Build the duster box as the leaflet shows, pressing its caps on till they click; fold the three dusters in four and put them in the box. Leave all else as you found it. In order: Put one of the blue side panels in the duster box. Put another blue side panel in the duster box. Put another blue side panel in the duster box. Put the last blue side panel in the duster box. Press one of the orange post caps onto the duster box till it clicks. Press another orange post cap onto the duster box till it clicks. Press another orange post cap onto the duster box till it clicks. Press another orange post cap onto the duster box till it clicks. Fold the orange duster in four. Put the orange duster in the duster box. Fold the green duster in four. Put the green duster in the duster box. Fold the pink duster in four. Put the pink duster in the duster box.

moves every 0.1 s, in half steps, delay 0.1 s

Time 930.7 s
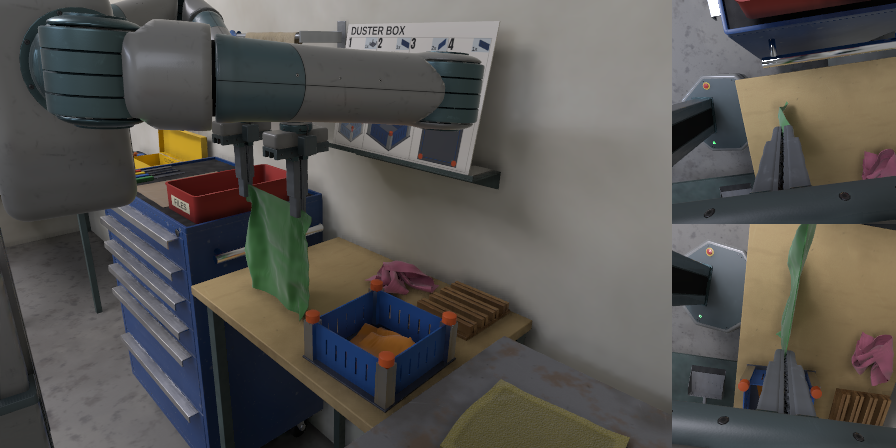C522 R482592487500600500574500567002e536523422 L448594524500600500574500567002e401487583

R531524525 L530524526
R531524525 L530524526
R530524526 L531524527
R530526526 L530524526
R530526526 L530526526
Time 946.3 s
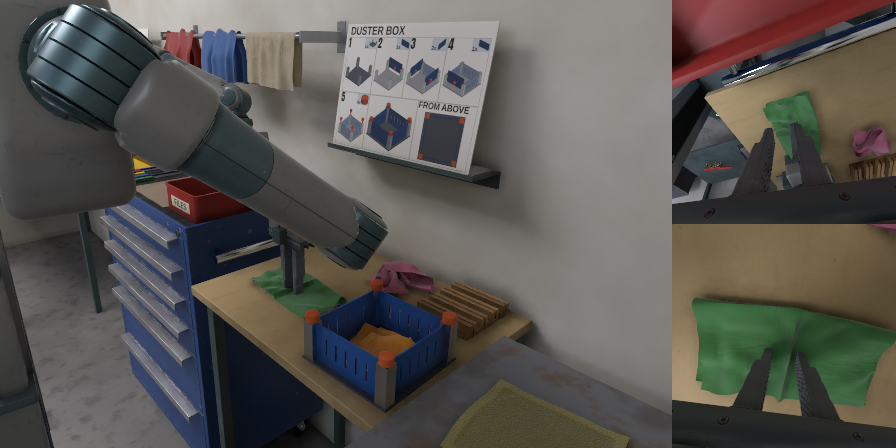C522 R475650513500600500564500423031e506581434 L448605548521591463586500550027e357514592

hold
R501500497500500500490
R501500497500500500490
R501500497500500500504
hold
R501500497500500500490
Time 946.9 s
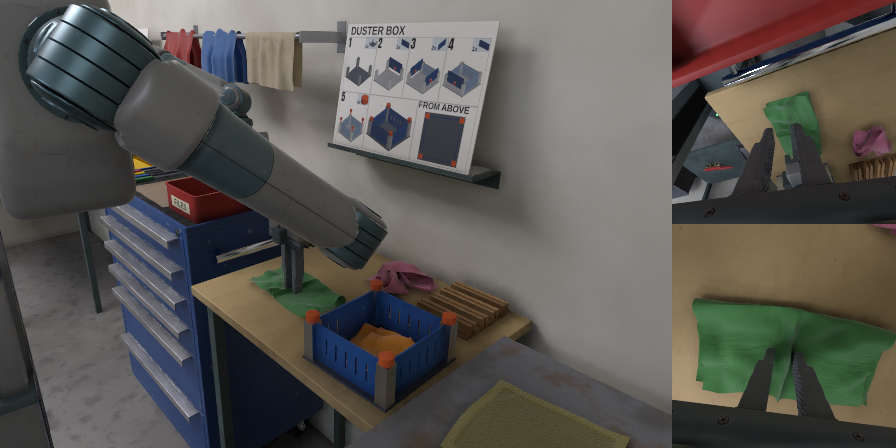C522 R475650513500600500564500423025e506580434 L448605548521591463586500550027e357514592

R499500496502500499490
R498500497502500499490
R498500497500500500503
hold
R501500497500500500491
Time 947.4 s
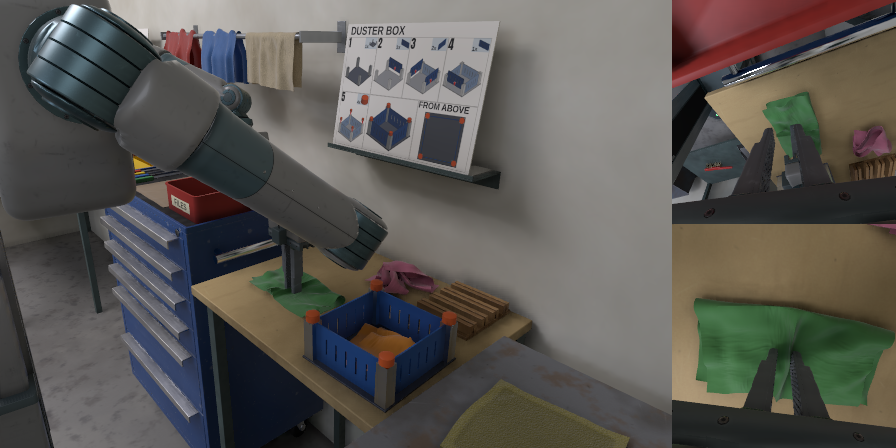C522 R475650513500600500564500423018e506581434 L448605548521591463586500550027e357514592

R501500497500500500491
hold
hold
R501500497500500500495
R501500497500500500495
hold
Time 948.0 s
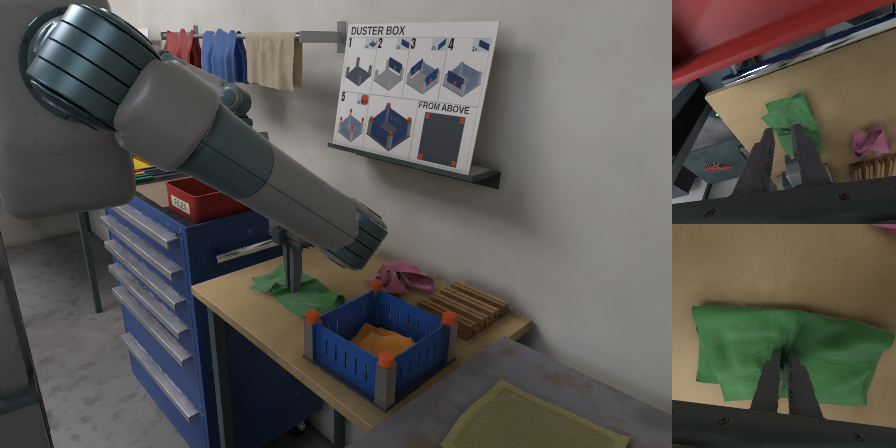C522 R475650513500600500564500423009e506581434 L448605548521591463586500550027e357514592

hold
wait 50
R499500498500500500511
hold
hold
hold
